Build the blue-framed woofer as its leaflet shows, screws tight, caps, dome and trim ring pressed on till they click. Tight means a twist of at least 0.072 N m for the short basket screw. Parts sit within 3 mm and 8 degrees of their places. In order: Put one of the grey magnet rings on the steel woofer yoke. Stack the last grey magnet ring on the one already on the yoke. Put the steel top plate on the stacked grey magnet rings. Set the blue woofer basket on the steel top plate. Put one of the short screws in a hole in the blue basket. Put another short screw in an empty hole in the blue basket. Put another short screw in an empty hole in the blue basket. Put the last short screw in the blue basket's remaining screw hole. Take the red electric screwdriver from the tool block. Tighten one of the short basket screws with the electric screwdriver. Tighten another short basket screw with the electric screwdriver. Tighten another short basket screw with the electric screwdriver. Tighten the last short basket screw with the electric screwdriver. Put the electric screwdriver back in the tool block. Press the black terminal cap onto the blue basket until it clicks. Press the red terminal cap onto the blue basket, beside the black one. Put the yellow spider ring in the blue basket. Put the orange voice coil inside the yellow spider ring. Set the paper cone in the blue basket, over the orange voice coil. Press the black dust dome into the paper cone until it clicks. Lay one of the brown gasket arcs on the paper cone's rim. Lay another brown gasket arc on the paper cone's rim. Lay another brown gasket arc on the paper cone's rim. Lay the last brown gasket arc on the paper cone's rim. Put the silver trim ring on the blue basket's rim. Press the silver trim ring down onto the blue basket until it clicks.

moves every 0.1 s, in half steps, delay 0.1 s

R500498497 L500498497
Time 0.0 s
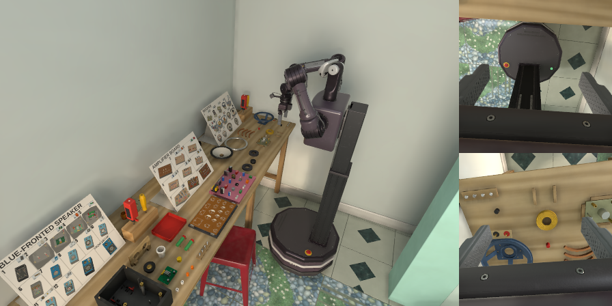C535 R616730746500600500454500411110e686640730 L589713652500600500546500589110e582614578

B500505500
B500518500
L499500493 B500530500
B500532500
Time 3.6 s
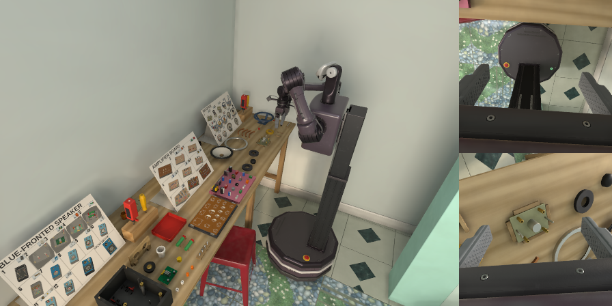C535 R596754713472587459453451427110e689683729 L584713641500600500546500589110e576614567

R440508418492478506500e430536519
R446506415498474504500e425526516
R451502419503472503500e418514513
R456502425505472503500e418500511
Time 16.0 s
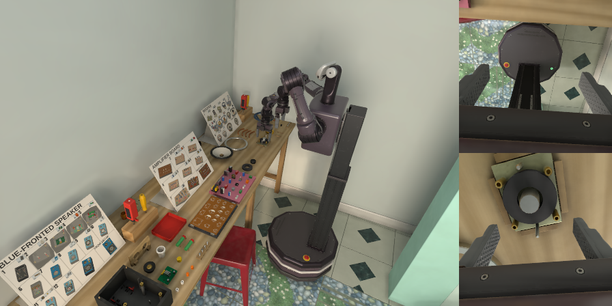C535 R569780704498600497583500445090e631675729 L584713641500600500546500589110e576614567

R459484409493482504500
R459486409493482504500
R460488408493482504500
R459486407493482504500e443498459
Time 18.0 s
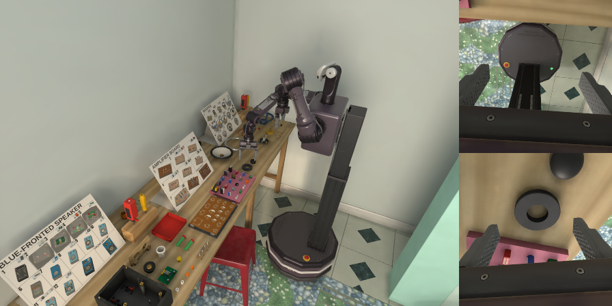C535 R536778633499597476600500494090e592681691 L584713641500600500546500589110e576614567

R506562485
R503546487
R501524494
R503506497
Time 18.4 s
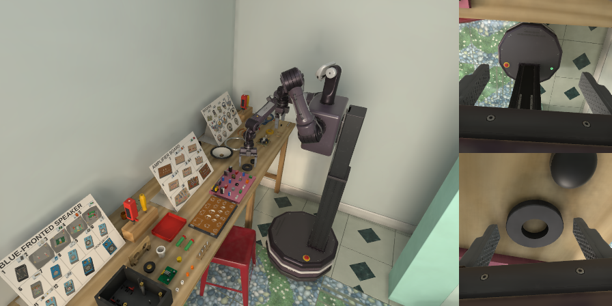C535 R537791630499597476600500494090e591689687 L583713641500600500546500589110e576614567

hold
hold
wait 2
R503498500500500500470
hold
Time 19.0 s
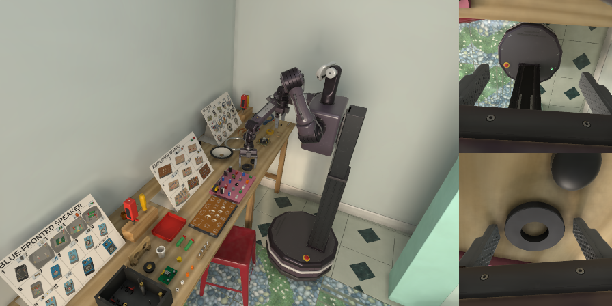C535 R537792629499597476600500494090e591689687 L583713641500600500546500589110e576614567

hold
hold
hold
hold
R502500499
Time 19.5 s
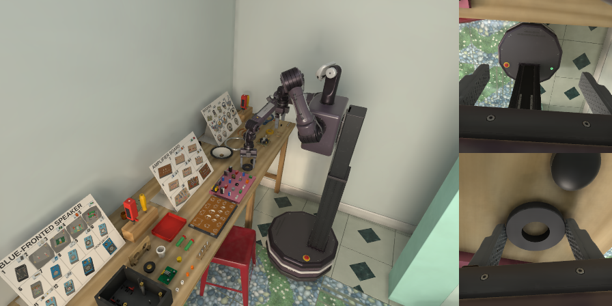C535 R537792630499597476600500494071e591689687 L583713641500600500546500589110e576614567

hold
R502496499
R502488499
R504466507500504500500e505474512
R509438521500510500500
R519428542500516500500
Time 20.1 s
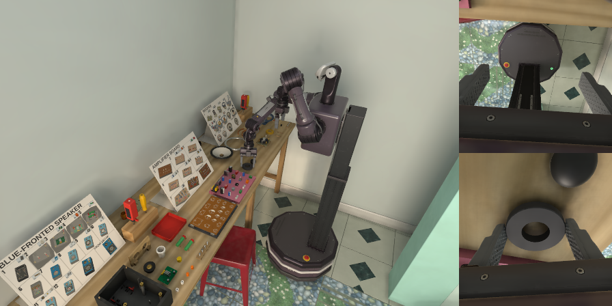C535 R537789630498597476600500493071e591687688 L583713641500600500546500589110e576614567

R531438565500518500500
R539456585500518500500
R544474594500518500500
R543484596499518498500e563488570
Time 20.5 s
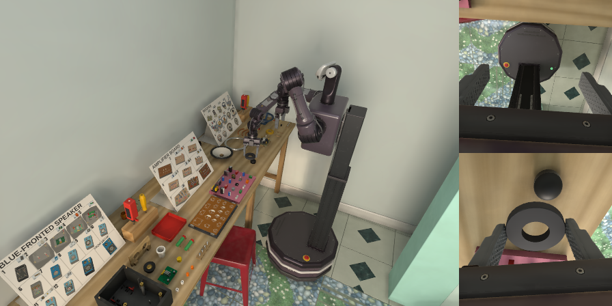C535 R543776644495597477598500480071e599679704 L583713641500600500546500589110e576614567

R545490595499518498500e568486566
R544490594500518500500e570488559
R544490594500518500500e574490555
R545492595500518500500
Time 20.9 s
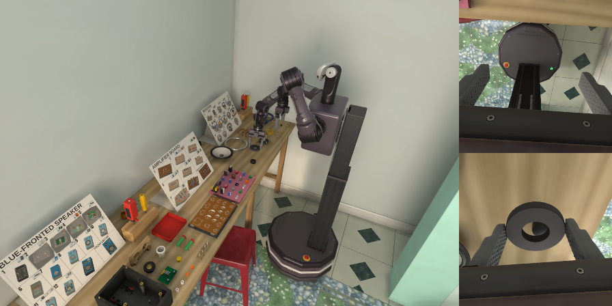C535 R552773665492597477594500466071e615676719 L583713641500600500546500589110e576614567

R545492595502518499500
R545490595502518499500
R544490594500518500500
R544494594500518500500
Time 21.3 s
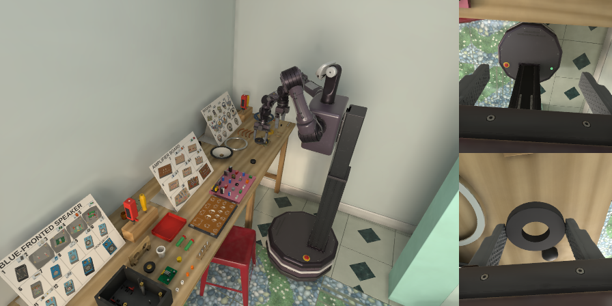C535 R562772687489597479588500453071e633675729 L584713641500600500546500589110e576613567

R544498594500518500500e567500515
R538514583500516500500e553502511
R529538564502514499500e528514505
R520540540502510499500e510512502
